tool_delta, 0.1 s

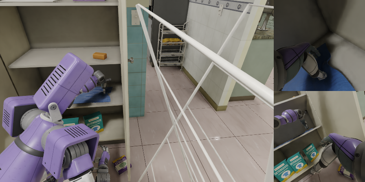R -258 926 690, -68 41 60, 57 -22 79, 93, tips 15 -7 124, 21 101 125, 4 101 125, -12 102 121. L -282 787 1252, 0 100 0, 6 0 -100, 66, tips 15 -6 124, 21 -88 125, 4 -87 125, -12 -88 122. Camera 1342, 0 54 84, 100 -1 0

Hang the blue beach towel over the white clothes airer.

R500500500500500500501t500500500i500500500m500500500r500500500 L500500507500500500501t500500500i500499501m500500500r500500500
